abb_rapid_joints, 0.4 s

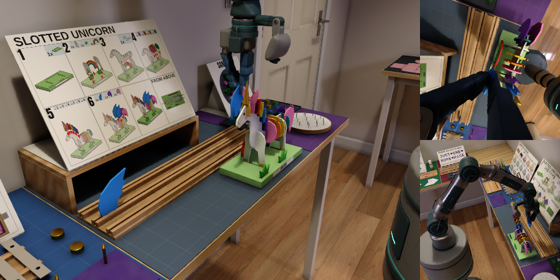R joints 18 33 97 1 50 -99, 572 -179 208, 0 1 -100, -99 17 0, 3. Torso joints 209. Base. Camera 245 666 471, 40 -82 -41, -90 -45 0
MoveAbsJ [18.5,33.1,97.1,0.6,49.7,-99.1], vmax, fine, tool0;
g_MoveTo 3.4;
Set_torso [208.6];
Set_base [0.0,0.0,0.0];

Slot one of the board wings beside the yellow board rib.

MoveAbsJ [26.1,24.1,108.5,-0.2,47.8,-106.3], vmax, fine, tool0;
g_MoveTo 0.0;
Set_base [0.1,-0.1,0.0];
